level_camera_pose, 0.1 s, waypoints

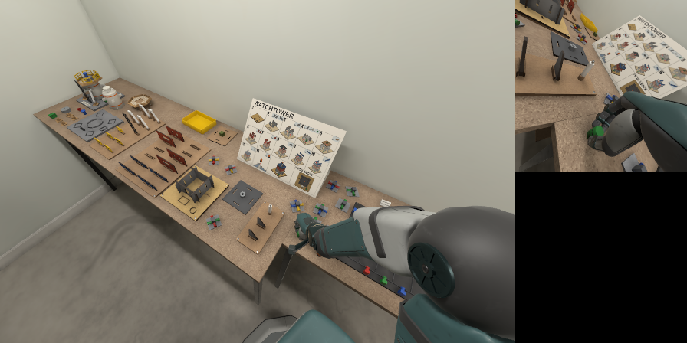R 158 715 302, 0 100 0, -6 0 100, 13, tips 15 31 124, 24 59 126, 6 58 125. Base. Head 52 50. Camera 732, 0 77 64, 100 0 0
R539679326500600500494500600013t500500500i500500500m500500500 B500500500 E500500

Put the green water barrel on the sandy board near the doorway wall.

R539678325500600500495500600000t500513496i499494498m500493497 E499500
